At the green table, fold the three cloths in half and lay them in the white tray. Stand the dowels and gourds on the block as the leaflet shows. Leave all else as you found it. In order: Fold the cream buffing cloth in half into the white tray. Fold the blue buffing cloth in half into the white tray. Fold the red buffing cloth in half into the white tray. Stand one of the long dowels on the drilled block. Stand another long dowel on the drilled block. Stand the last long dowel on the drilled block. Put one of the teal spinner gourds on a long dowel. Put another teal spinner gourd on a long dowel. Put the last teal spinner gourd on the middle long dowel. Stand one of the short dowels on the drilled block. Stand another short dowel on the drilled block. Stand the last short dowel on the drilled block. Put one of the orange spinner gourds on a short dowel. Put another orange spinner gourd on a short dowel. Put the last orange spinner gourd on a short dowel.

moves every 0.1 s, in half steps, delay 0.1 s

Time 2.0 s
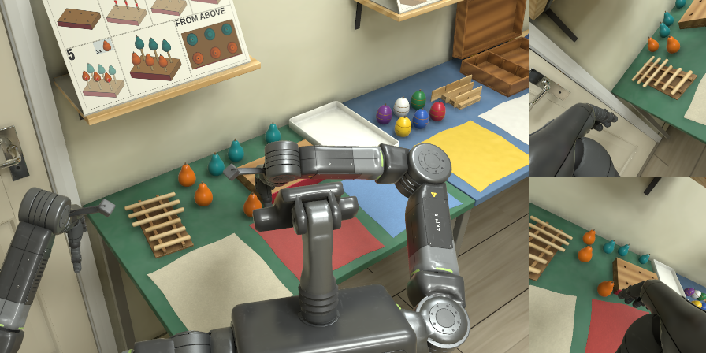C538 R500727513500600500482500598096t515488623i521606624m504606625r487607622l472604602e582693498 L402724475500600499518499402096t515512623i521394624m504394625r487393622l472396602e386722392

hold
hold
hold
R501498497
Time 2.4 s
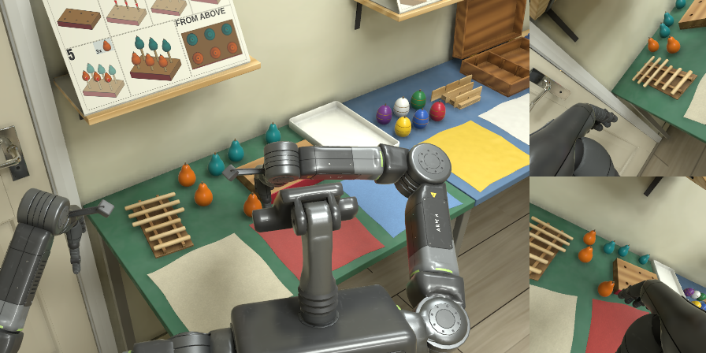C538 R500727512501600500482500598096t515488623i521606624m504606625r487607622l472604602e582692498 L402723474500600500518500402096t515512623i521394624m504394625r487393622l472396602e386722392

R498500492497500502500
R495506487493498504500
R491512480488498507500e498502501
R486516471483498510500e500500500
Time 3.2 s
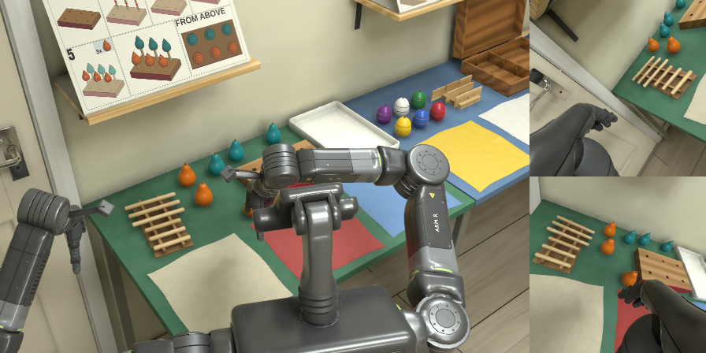C538 R493732501490597479480519596096t515488623i521606624m504606625r487607622l472604602e581694498 L402723474500600500518500402096t515512623i521394624m504394625r487393622l472396602e386722392

R469520426454504520500e498510504
R466512418449506520500e498510504
R466504409443510521500e498510504
R465496407438514520500e499514505
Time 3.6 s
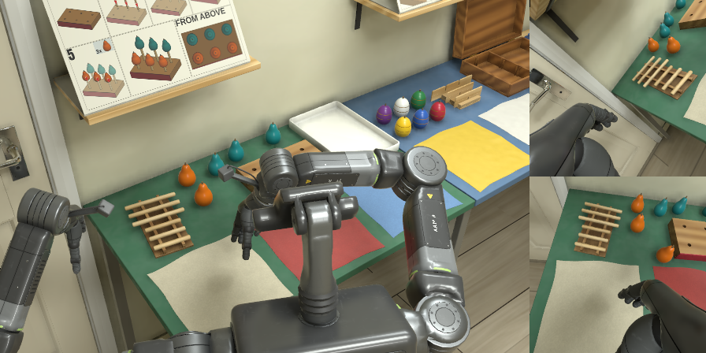C538 R485735484476583449479547586096t515488623i521606624m504606625r487607622l472604602e581695499 L402723474500600500518500402096t515512623i521394624m504394625r487393622l472396602e386722391

R465486407429518518500e497518506
R465474407424522516500e494518506
R464460410417528513500e496516505
R465448419413532509500e496518505
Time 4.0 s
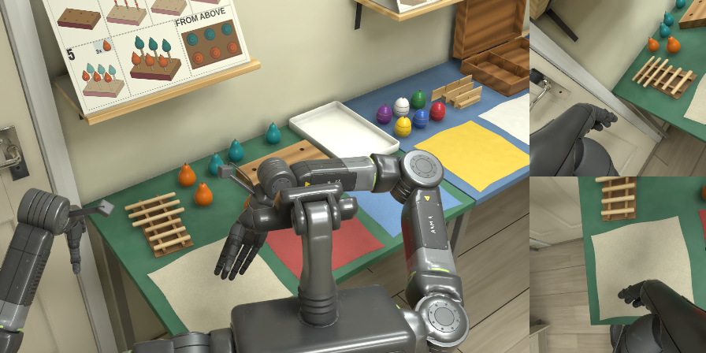C538 R477731464459545421482581556096t515488623i521606624m504606625r487607622l472604602e580698500 L402723474500600500518500402096t515512623i521394624m504394625r487393622l472396602e386722392

R463438431407534503500e494520506
R464434449404538498500e494522506
R460430467400540491500e494520506
R461432488399542484500e494522506
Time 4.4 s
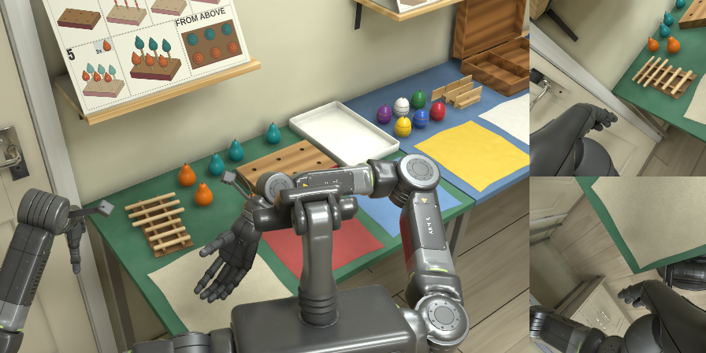C538 R468716451437491423489599497096t515488623i521606624m504606625r487607622l472604602e579702501 L402724474500600500518500402096t515512623i521394624m504394625r487393622l472396602e386722392

R458438508396544479500e494524506
R458450527394546473500e494526506
R459468542391544468500e496522505
R462488554391544463500e496524505
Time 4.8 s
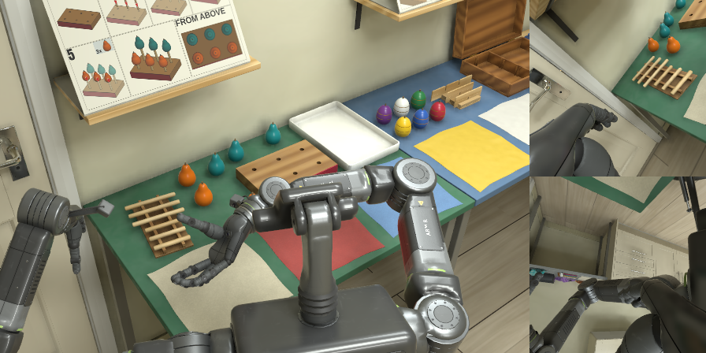C538 R458704455414461467492574433096t515488623i521606624m504606625r487607622l472604602e578705502 L402723474500600500518500402096t515512623i521394624m504394625r487393622l472396602e386722392

R464508562394544460500e496524505
R467518572398546459500e493524504
R473518578411548466500e495518503
R482510582423550470500e497512502
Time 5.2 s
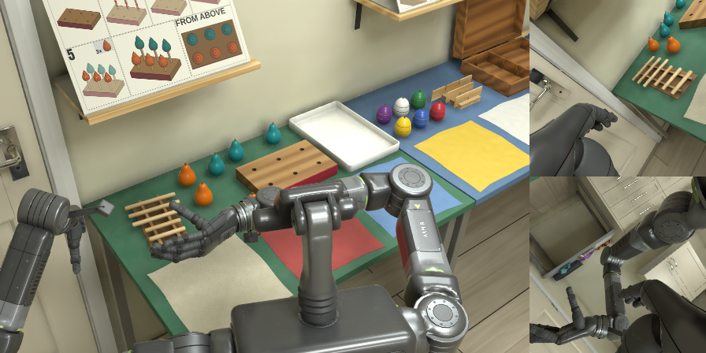C538 R449706472404484521477513404096t515488623i521606624m504606625r487607622l472604602e577710503 L402724474500600500518500402096t515512623i521394624m504394625r487393622l472396602e386722392

R493514580435548471500e497510502
R503524574440546468500e497510502
R512538560444540463500e494510501
R521546541447534459500e496504500
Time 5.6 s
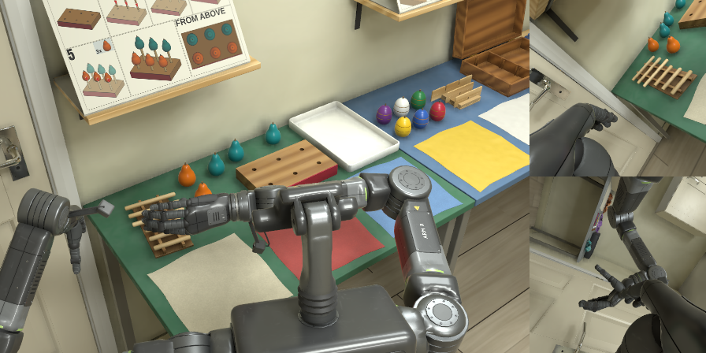C538 R448712489417523551445479419096t515488623i521606624m504606625r487607622l472604602e577712503 L402724474500600500518500402096t515512623i521394624m504394625r487393622l472396602e386722392

R531554521450528457500e496506500
R539556503452524456500e496506500
R542554489453518455500e494506501
R547548478456510456500e494504501
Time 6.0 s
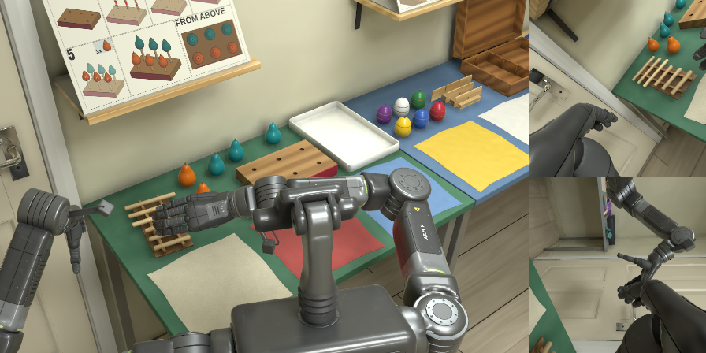C538 R455726493441564549423474441096t515488623i521606624m504606625r487607622l472604602e576713503 L402723474500600500518500402096t515512623i521394624m504394625r487393622l472396602e386722392

R551544468461506456500e494504501
R554534462464502458500e496502500
R556526456465498460500e495502499
R554518457470496464500e493504500
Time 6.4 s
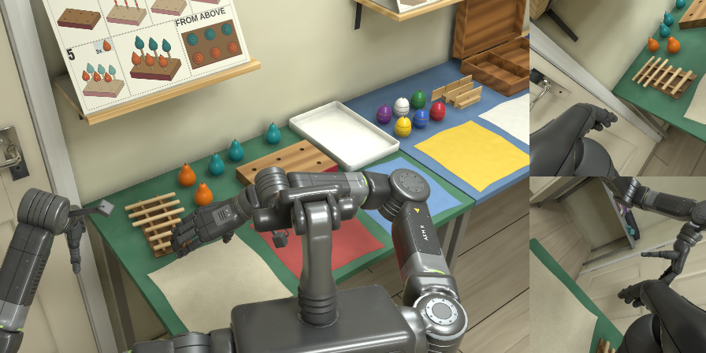C538 R467736486466590529415484450096t515488623i521606624m504606625r487607622l472604602e576714503 L402723474500600500518500402096t515512623i521394624m504394625r487393622l472396602e386722392

R550514459474494467500
R547508461477492472500
R545502465481492474500
R539500468483492478500
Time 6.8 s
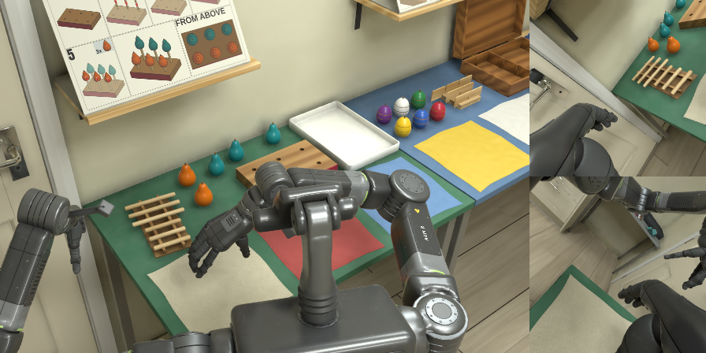C538 R477739477487599511415494448096t515488623i521606624m504606625r487607622l472604602e576714503 L402724474500600500518500402096t515512623i521394624m504394625r487393622l472396602e386722392

R533498474486492483500
R527496480490494487500
R520496486492496491500
R513496490496498493500
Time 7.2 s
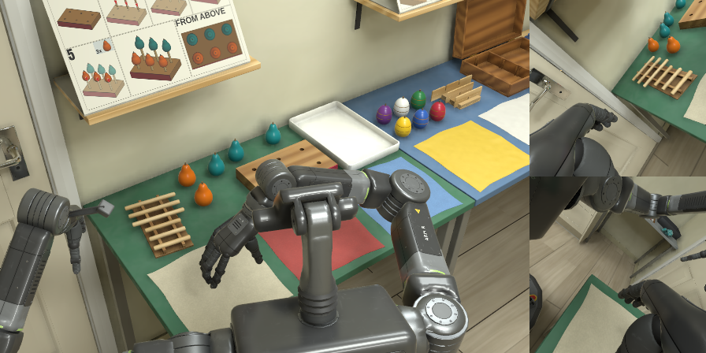C538 R484739472498600502417499444096t515488623i521606624m504606625r487607622l472604602e576714503 L402724474500600500518500402096t515512623i521394624m504394625r487393622l472396602e386722392

R506498494498498497500
hold
hold
hold
hold
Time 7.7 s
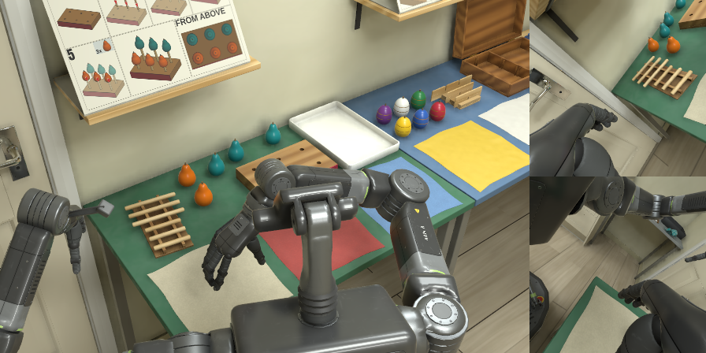C538 R485739471500600500418500443096t515488623i521606624m504606625r487607622l472604602e575714503 L402724474500600500518500402096t515512623i521394624m504394625r487393622l472396602e386722392

hold
R503496498
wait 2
R503498498
hold
Rt500501501i500499501m500498500r500498500l500499501 Lt500499500i500501500m500502500r500502500l500501501
R502500499t500507501i500493501m500493500r500493500l500495503 L515498503500504500500t500493501i500507501m500507500r500507500l500505503
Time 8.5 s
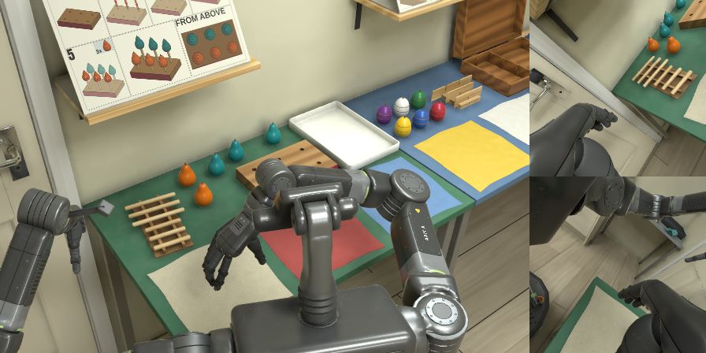C538 R485739471500600500418500443096t515488623i521606624m504606625r487607622l472604602e575714503 L402724474500600500518500402096t515512623i521394624m504394625r487393622l472396602e386722392

R502504499t500511501i500488501m500488500r500488500l500492504 L532498512500510500500t500489501i500512501m500512500r500512500l500508504
R503510498t500515501i500486501m500488500r500488500l501492504 L551498521500518500500t500485501i500514501m500512500r500512500l500508504
R503512498t500513500i500488500m500488500r500488500l501492504 L566498527500526500500t500487500i500512500m500512500r500512500l501508504
R502514499t500506500i500499500m500497500r500494500 L573502530500530500500t500494500i500501500m500503500r500506500l501506502
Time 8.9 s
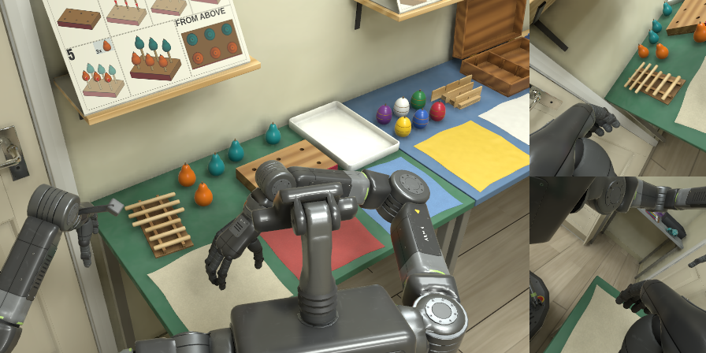C538 R485740471500600500418500443077t515501624i521592626m504594625r488594622l472596606e576715503 L409724478500600499509499400077t515499624i521408626m504406625r488406622l472404606e387715390

R502514499t500514500i500493500m500495500r500493500l500492502 L574506532502530499500t500486500i500507500m500505500r500507500l501508502
R502514499t500504500i500497500m500497500r500498500l500499500 L574508532502530499500t500496500i500503500m500503500r500503500l500501501
R502514499m500495500r500496500l500496501 L571508531502530499500m500505500r500504500l499501500
R502514499t500503500i500499500m500498500 L567510528502532499500t500497500i500502500m500502500l499499499
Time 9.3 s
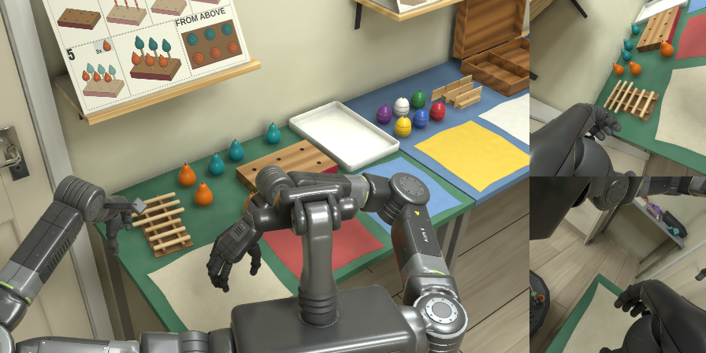C538 R485743471500600500418500443060t515512624i521585626m504588625r488587622l473590609e576717503 L423726484500600499487499401060t515488624i521415626m504412625r488413622l474413610e390698390

R503514498t500498500m500497500 L564512528502532499500t500502500i500501500m500503500
R503514498 L562516527502532499500l499497499
R502514499 L559518526502532499500
R502514499 L556518525502532499500
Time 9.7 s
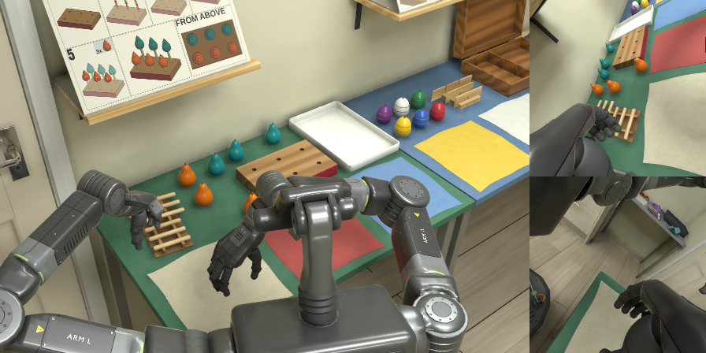C538 R486747471500600500418500443060t515510624i521585626m504585625r488585622l473587609e576719504 L436729490499600499465499406059t515490624i521416626m504415625r488415622l474416611e393688397

R501514497 L553520525502532499500
R501514497 L551524524502532499500
R502514499 L547526521502530499500
R503514498 L544526521502530499500
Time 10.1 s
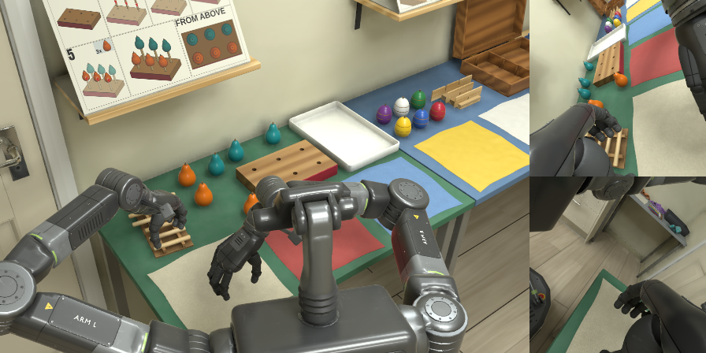C538 R485750471500600500418500443060t515509624i521585626m504585625r488585622l473587609e576721504 L447734496499600499445499417060t515491624i521416626m504416625r488415622l473416611e395684407

R503514498 L541528520502532499500
R502514499 L539530519502532499500
R502514499 L536532518502530499500
R502514499 L532534516500528500500
